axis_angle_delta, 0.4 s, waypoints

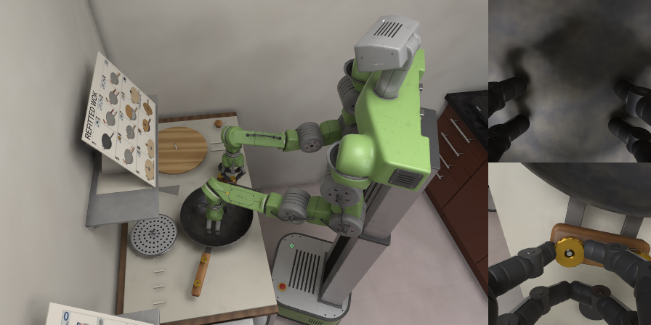R 486 -48 100, 0 1 -100, 94 33 0, 17, tips 18 -16 146, 18 17 147, -18 5 142, -18 -5 142. L 490 166 30, 0 0 -100, 13 -99 0, 70, tips 18 43 147, 18 -43 147, -18 -43 146, -18 43 146. Base. Camera 200 825 1327, 16 -61 -78, -96 -29 2

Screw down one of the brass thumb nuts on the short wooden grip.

right position: -0.4 -0.1 0.0; rotation: 0.00 -0.01 -1.00 17.7; gripper: 0.2; thumb: 0.0 2.7 -1.3; index: 0.0 -3.9 -2.2; middle: 0.0 -2.4 -1.5; ring: 0.0 2.4 -1.4
left position: -0.3 0.1 -1.3; rotation: 0.52 0.43 0.74 0.3; gripper: 6.9; thumb: 0.0 0.0 0.0; index: 0.0 0.2 0.1; middle: 0.0 0.3 0.0; ring: 0.0 -0.3 0.1
base: 0.0 0.0 0.0
